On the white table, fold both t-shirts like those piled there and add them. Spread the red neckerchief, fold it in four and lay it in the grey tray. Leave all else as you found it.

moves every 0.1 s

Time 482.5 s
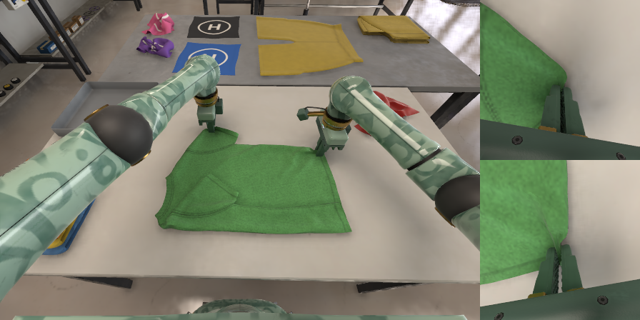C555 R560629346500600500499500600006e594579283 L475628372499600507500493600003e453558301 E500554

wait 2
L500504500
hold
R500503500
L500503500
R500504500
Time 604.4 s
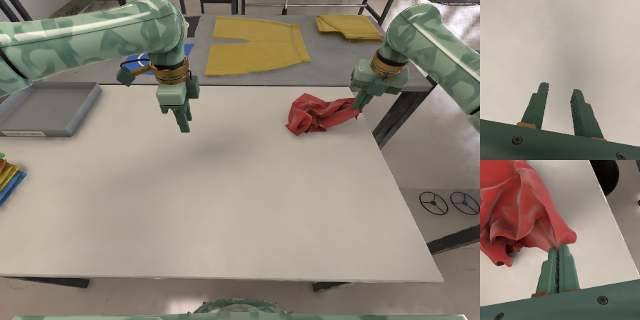C555 R583600365501599512596502471002e603554289 L466591339500600500499500600030e406535298 E500554

R491472497506488497500
R490472497506488497500
R489472497505488496500
R488471498505487496500
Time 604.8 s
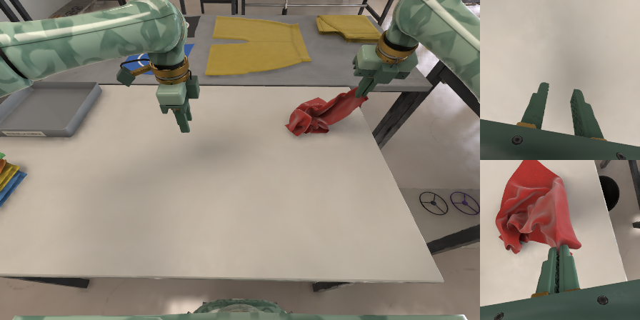C555 R579587364503597522599499490002e606550288 L466591339500600500499500600030e406535298 E500554

R487472497506487496500
R487472497507487496500
R487472497506487496500
R486472497506487496500
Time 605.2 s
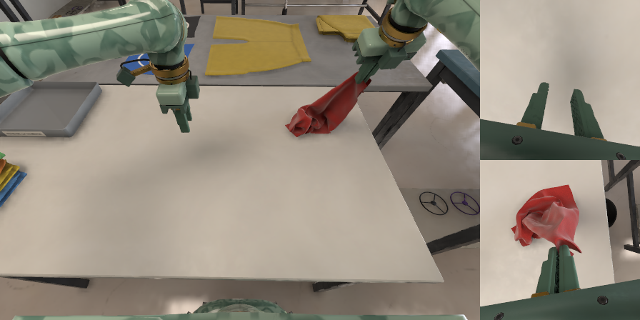C555 R573576363504595531599493508002e607547288 L466591339500600500499500600030e406535298 E500554

R485471497506486496500
R485471496506486496500
R485471496507486496500
R485471496507486496500
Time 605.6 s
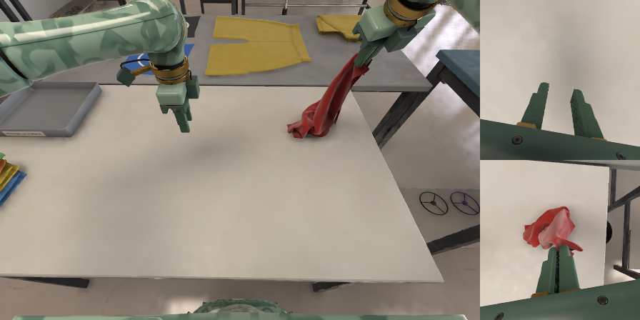C555 R567564362502591541595485527002e607543288 L466591339500600500499500600030e406535298 E500554

R485470497507487495500
R485470497507488494500
R485469497507488493500
R485469497508489491500
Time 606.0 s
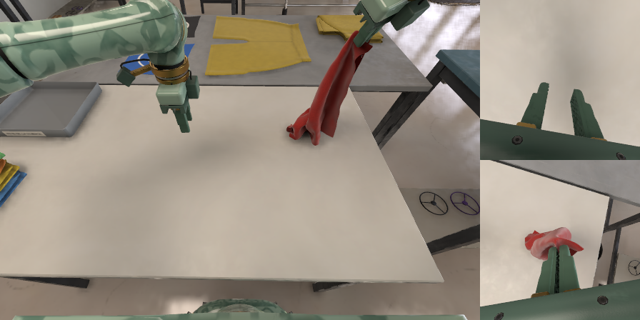C555 R561551361501586550587474542002e606538290 L466591339500600500499500600030e406535298 E500554

R484470498508489491500
R484470499508490491500
R484470500508490491500
R484471500508490490500
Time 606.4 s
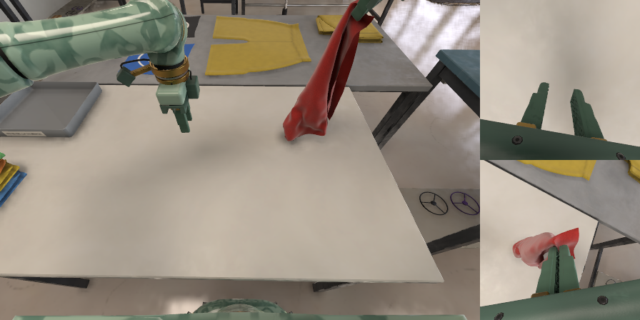C555 R555540361503581559577460550002e602533292 L466591339500600500499500600030e406535298 E500554

R483470500508489491500
R483470500508489491500
R483470500508490491500
R483470501508490491500
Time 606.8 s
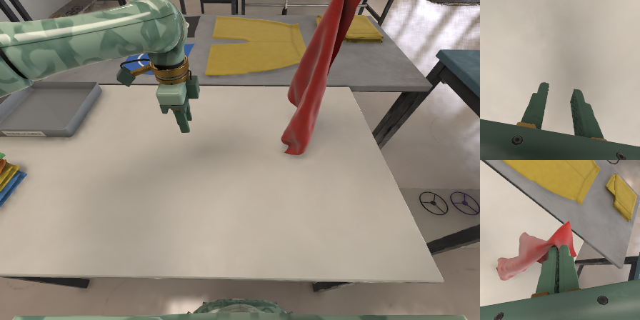C555 R548528361504573568562445556002e597528295 L466591339500600500499500600030e406535298 E500554

R482471501508490492500e485493507
R482470500508490492500e484494507
R483470500508491491500
R484469500508491491500
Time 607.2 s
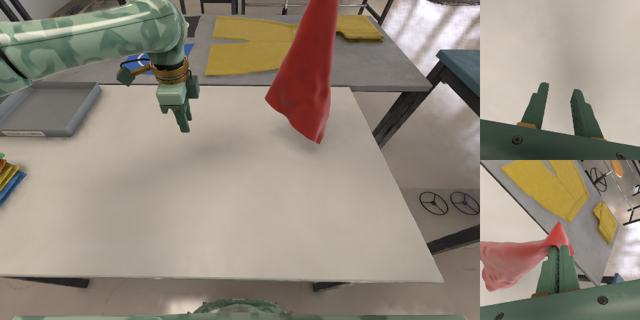C555 R540514362502564577544430556002e590524297 L466591339500600500499500600030e406535298 E500554

R484469500508491492500
R485469501508492492500
R485469501509494492500
R485469500509496493500
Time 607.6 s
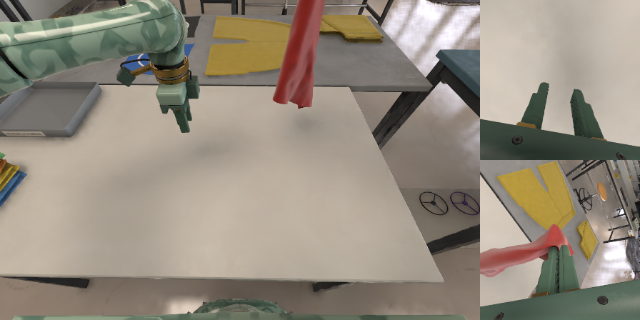C555 R533501363500554584529420552002e584519299 L466591339500600500499500600030e406535298 E500554

R486468500509497493500
R486468500509497493500
R487469501509497493500
R486469501508496493500
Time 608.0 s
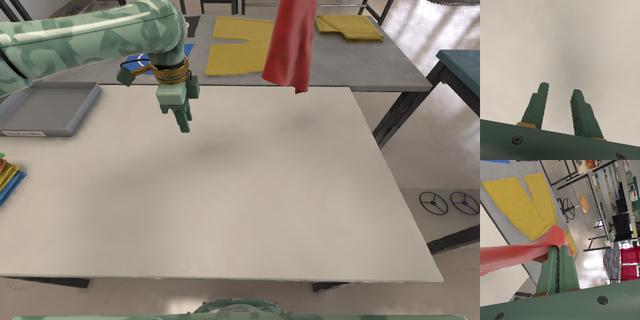C555 R528490363501545589519412544002e578513299 L466591339500600500499500600030e406535298 E500554

R487469501508496493500
R487470500508497494500
R488471500508497494500
R488471500507497494500
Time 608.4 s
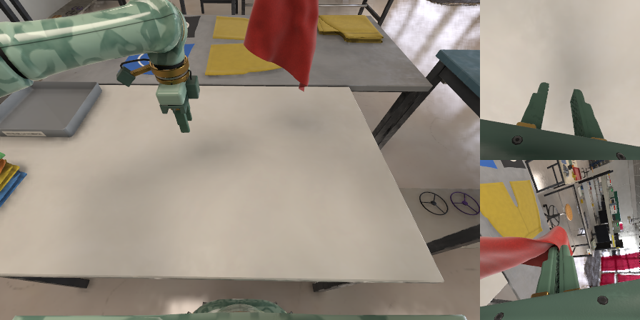C555 R523477364500535593509407535002e571507298 L466591339500600500499500600030e406535298 E500554

R489472501507497494500
R489475500507498495500
R493484500505499497500
R497493499
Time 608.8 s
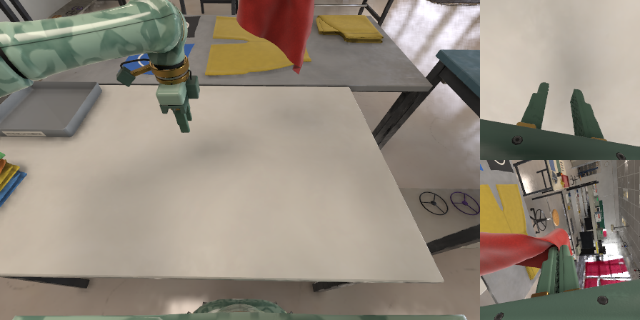C555 R518466365499526596500404526002e567502297 L466591339500600500499500600030e407535298 E500554

hold
hold
hold
E500497
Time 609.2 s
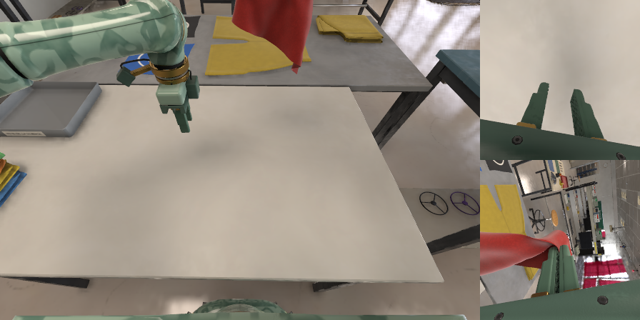C555 R518466365499526597500403526002e567502297 L466591339500600500499500600030e406535298 E500554

E500479
E500450
E500423
E500413
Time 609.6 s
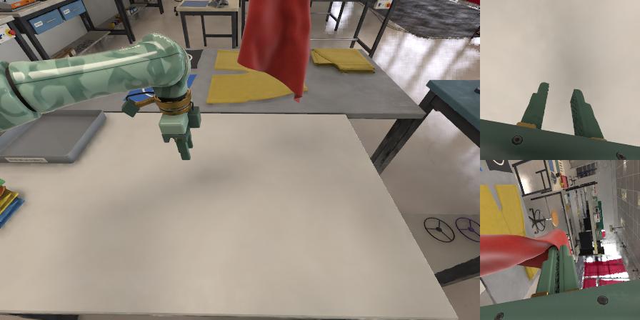C546 R518469363499526597500403526002e567506295 L466595337500600500499500600030e406538296 E500545

E500425
hold
hold
hold
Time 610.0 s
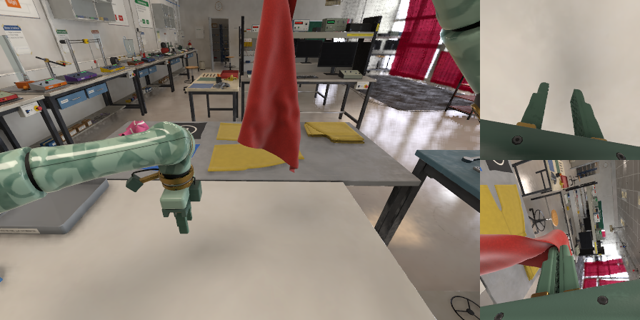C531 R518475361499526597500403526002e567512293 L466601335500600500499500600030e406545294 E500530

hold
hold
hold
hold
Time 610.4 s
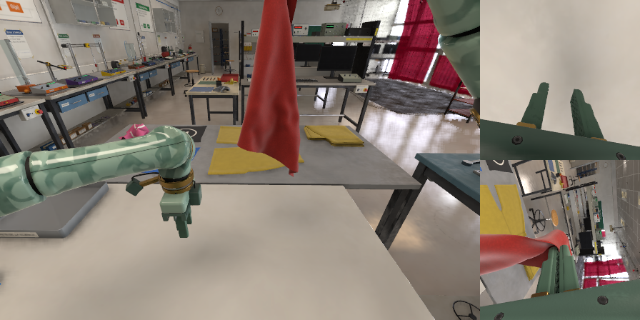C531 R518476361499526597500403526002e567512293 L466601335500600500499500600030e406545294 E500530

hold
hold
hold
hold
hold
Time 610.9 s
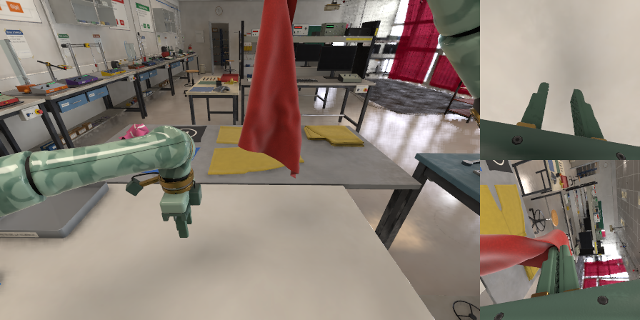C531 R518476361499526597500403526002e567512293 L466601335500600500499500600030e406545294 E500530

R501501498500496500500 L499495497502499497500
R502502497500493500500 L498490496504498494503
R504502496500491500500 L498488495505497492500
R503502496500490500500 L498488494505497492500
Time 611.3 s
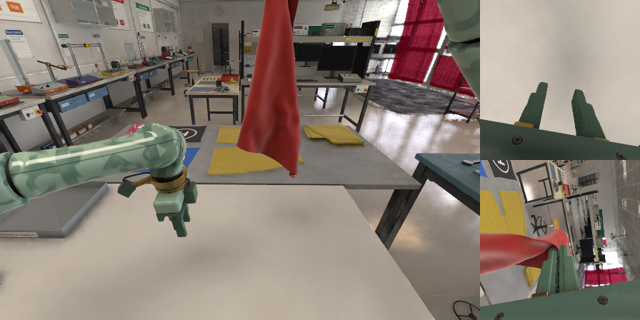C531 R518476360493526596498403526002e571514293 L465599334505600503497497600033e401545291 E500530

R503502496500490500500 L498487494505498492500
R503503495500490500500 L499487495505498492504
R503503495500490500500 L499487494505497491500
R503503495500489500500 L499487494505497491500
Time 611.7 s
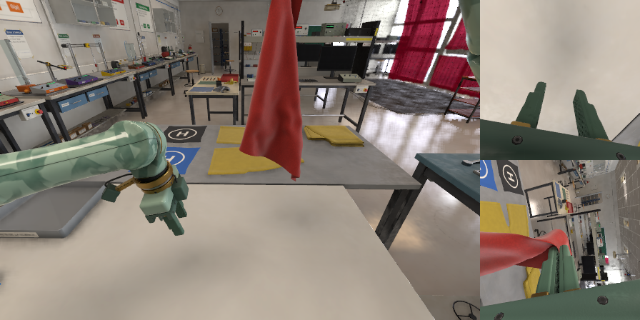C531 R520478358479526594495403525002e577518294 L465594331517598511493490599037e393545286 E500530

R503503495500488500500 L500486494505497490500
R503503494500488500500 L501486495505497490504
R503503495500488500500 L500487495506497490500
R502503495500488500500 L500487495506497490500
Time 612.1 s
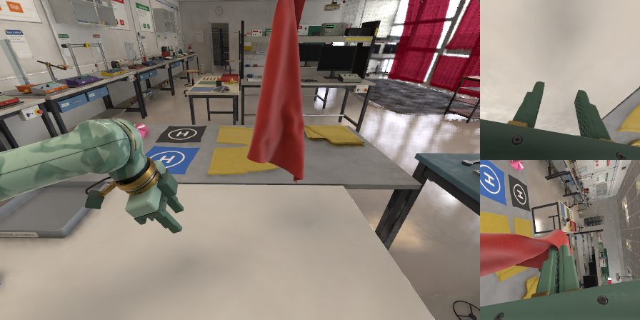C531 R521479356462526589490403524002e582523294 L465587329531593521485483597041e386547281 E500530

R502503495500488500500 L501487495506497489500
R503503494500487500500 L502488496506497489504
R502503494500487500500 L503489496506496489500
R502503494501487500500 L503489496505496489500
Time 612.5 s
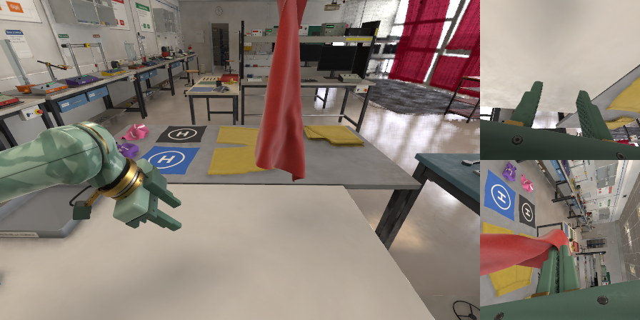C531 R522481354446526580486403522002e586527294 L466582327544584531477477595045e380549274 E500530

R501503495500487500500 L504489496504497488500
R501503495500486500500 L504490496503498487503
R501503494500486499500 L505490496502499487500
R501503494500487500500 L505490496501499487500
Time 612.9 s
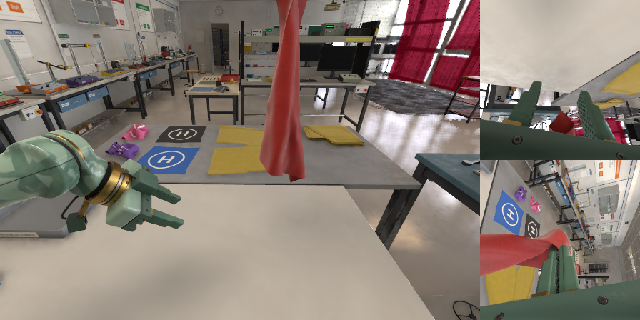C531 R522482352432526568482403518002e587531294 L467578326557574536470477593048e376552269 E500530

R501503494500487500500 L506490496501498486500
R501503494500487500500 L506491496502498486504
R501502494500487500500 L507491496502498487500
R501502495500487500500 L507490497501498487500
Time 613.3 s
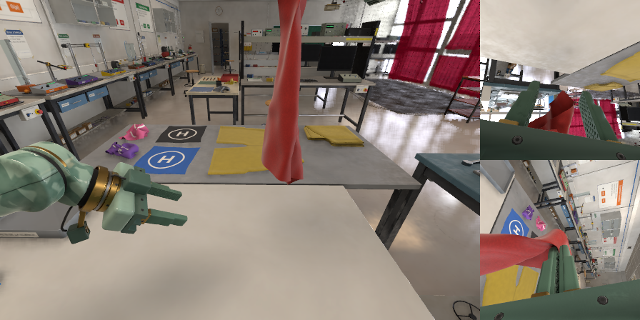C531 R523484350421526556479403515002e587533294 L470575325567563539464481591052e373555264 E500530

R501502495500487500500 L507491497501498487500
R501502495500488500500 L507492498502499488503
R501502494500488500500 L508492498502499488500
R501502494500488499500 L508492498501498488500
